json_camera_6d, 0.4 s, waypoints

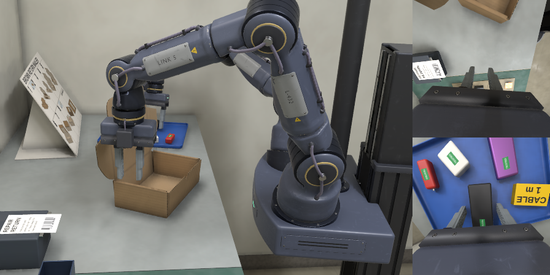R -209 -50 1801, -10 99 12, -96 -13 24, 70. L -167 78 1041, -4 93 36, 100 7 -6, 31. Base. Camera 632, 4 -93 -36
{"right": {"position": [-0.209, -0.050, 1.801], "rotation": [-0.255, 0.093, -0.962, -0.961, -0.130, 0.243], "gripper": 0.070}, "left": {"position": [-0.167, 0.078, 1.041], "rotation": [0.081, -0.353, 0.932, 0.996, 0.065, -0.062], "gripper": 0.031}, "base": [0.000, 0.000, 0.000]}

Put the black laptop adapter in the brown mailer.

{"right": {"position": [-0.209, -0.046, 1.803], "rotation": [-0.256, 0.094, -0.962, -0.961, -0.131, 0.243], "gripper": 0.030}, "left": {"position": [-0.167, 0.078, 1.041], "rotation": [0.081, -0.353, 0.932, 0.996, 0.066, -0.062], "gripper": 0.030}, "base": [0.000, 0.000, 0.000]}
